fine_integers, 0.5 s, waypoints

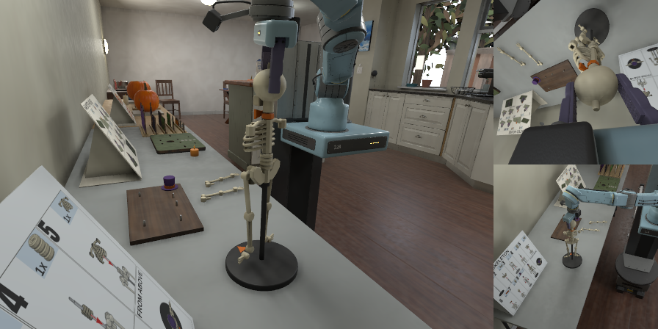R 495 -511 355, -12 3 -99, 96 -26 -13, 51. Camera 931 -744 363, -86 40 -31, 41 91 2
49491,-51129,35465,-24203,-18429,1259,5108

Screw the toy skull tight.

49459,-51085,35641,-24253,-18374,1259,6325
